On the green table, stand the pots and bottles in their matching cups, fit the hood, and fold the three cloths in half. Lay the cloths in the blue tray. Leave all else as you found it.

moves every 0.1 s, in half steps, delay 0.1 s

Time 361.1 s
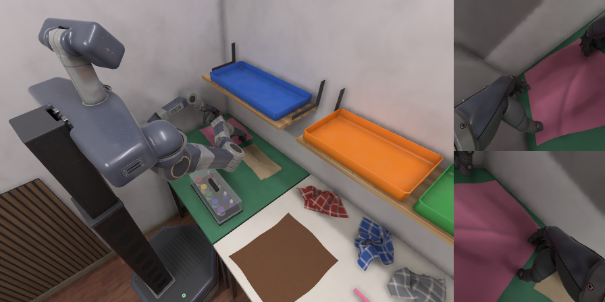C543 R499724502500600500573500568069t515506624i521590625m505591625r488587622l472589609e492657406 L464711540500600500420500440079t515500624i521406626m504406625r487406622l472405607e384674476

R504502493l500501500 L511508505502502501500
R504502493m499504501r500501500 L511508505
R504502493 L511508505
R504502493 L511508505
R504502491m498503501 L513508506
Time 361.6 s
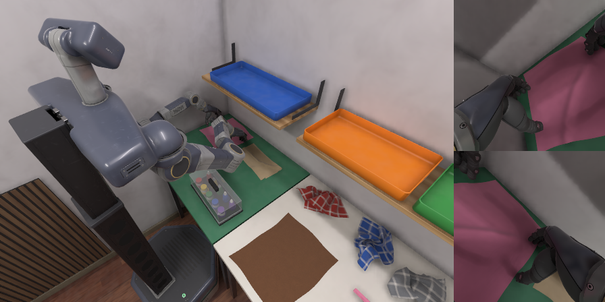C543 R499724501500600500573500568079t514500624i521593626m505594625r487594621l472595607e493658406 L467714542500600500419500441079t515500624i521406626m504406625r487406622l472405607e387672478

Rl500501500 L513506506
R506504492 L509506504
L507506504
Rm499502500 L506504501
R504504493 L504500500
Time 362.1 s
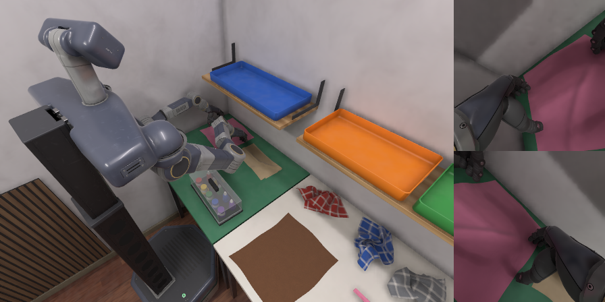C543 R500724501500600500573499568079t514500624i521593626m504595626r487594621l472594607e493658405 L470716544500600500419500441079t515500624i521406626m504406625r487406622l472405607e389671479

hold
Rm498501500
hold
hold
R503500495m499500500 L501500498500502500500
R503498495 L504502502
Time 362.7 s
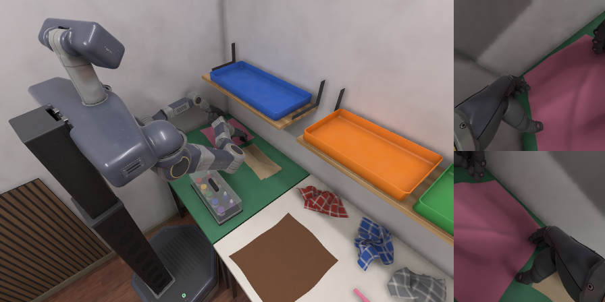C543 R500724501500600500573500568080t514500624i521593626m504595625r487594621l472594607e493658405 L471717545500600500419500441079t515500624i521406626m504406625r487406622l472405607e390670480

R501494498 L505502503500502500500
R498488499m500499500 L505502503500502500500
R495486502 L504504504500502500500
R496488504500502500500m501499500 L506506505500502500500
R495490506500504500500 L506508505
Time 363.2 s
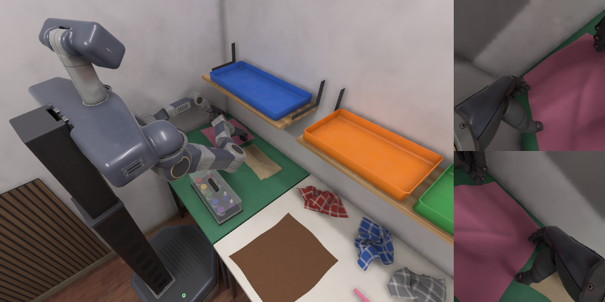C543 R500722501500600500574500567079t514500624i521593626m503594625r487594621l472594607e494657405 L472718546500600500418500443079t515500624i521406626m504406625r487406622l472405607e391669481

R496494507500504500500 L507512504
R497498505500504500500 L505512503
R498502504500504500500 L504512502
R499506502500504500500 L503512499
R498508499 L501512498
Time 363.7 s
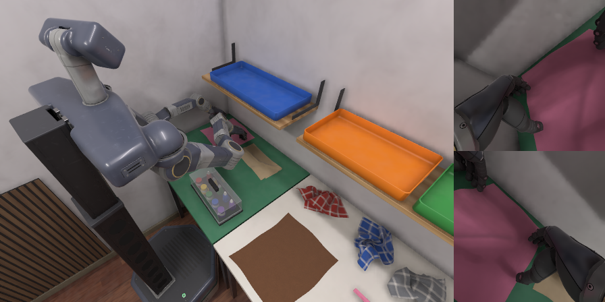C543 R499722503500600499577501564079t514500624i521593626m504594625r487594621l472594607e492656408 L474722548500600500418500443079t515500624i521406626m504406625r487406622l472405607e394667482

R498508499 L499510497
R499508497 L499508497
R499506497 L499506497
R499504497 L499506497500502500500
hold
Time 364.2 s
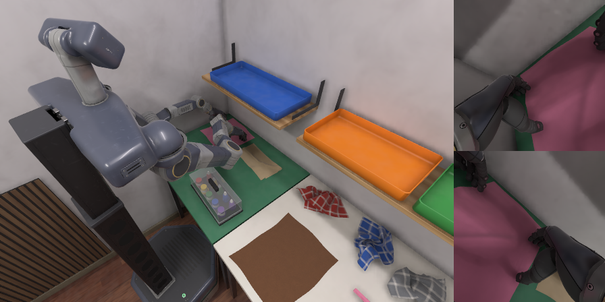C543 R499724503500600500577500564079t514500624i521593626m504594625r487594621l472594607e490656409 L474724548500600501418501443079t515500624i521406626m504407625r487406622l472405607e394667482

L497506496
R501502498 Lm500498501
hold
R499502497t501504500i500497500m500495500r500495500l500496502 Lt499495500i500503500m500504501r500504500l501511503
R497502496t501512500i500489500m500488500r500488500l500488502 L496506494t499487500i500511500m500512500r500512500l501520503
R495502493t500512500i500489500m500488500r500488500 L493506492t500487500i500511500r500512500
R491502491t500512500i500489500m500488500r500488500l500488500 L489506490t500488500i500511500m501500500r500512500l500511500
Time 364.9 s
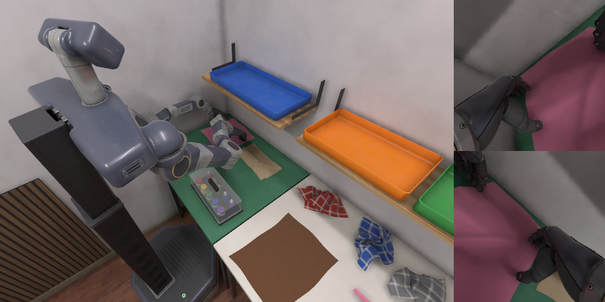C543 R499724503500600500577500564071t515504624i521589626m504592625r487588621l472588609e490656409 L474724548501600501417501444071t515496624i521411626m504409625r487411622l473416609e394667482

R491502491t500511500i500489500m500488500r500488500l500490500 L489506490t500488500i500511500r500512500l500509500
R493502492t500510500i500488500m500488500r500488500l500489500 L489508490t500489500i500512500m500496500r500512500l500504500
R495502493t500510500i500488500m500488500r500490500l500496500 L490508493t501489500i500512500r500507500l500504500
R495502493t500510500i500488499m500490500r500495500l500496500 L490508493t501489500i500506500r500505500
R493504492t501510498i500492498m500498499l500498500 L488508492t501493500i500503499r500501500l500498500
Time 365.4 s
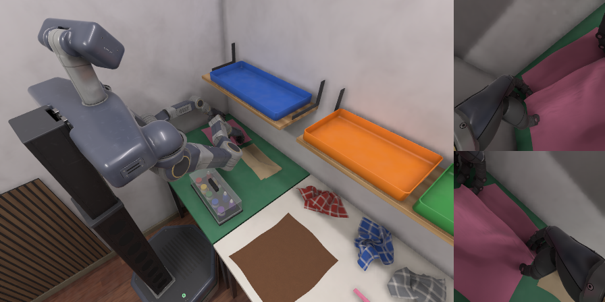C543 R497724502500600500577500564038t515521625i521576626m504572625r487569622l472571609e491657408 L473724547501600501417501444051t514483625i521424626m504409625r487430622l473430610e393668481

R491504491t502521494i500485497m500495499r500497500l500495500 L487508491t501490498i499511498m500506500r500495500l500492500
R493502492t503530489i499483495m500492497r500496500l500495500 L488508492t502480494i499517496m500510499r500495500l500493500
R494500495t502523491 L491508491t503473491i499520495m500512499l500497500
R492500494t501511496i500492498m500493499r500496500l500496500 L489506490t502479492i500516496m500511499r500501500l500502500
R492498494t500503500i500494499m500498501r500496500l500496500 L488506489i500509498m500511499r500504500l500504500
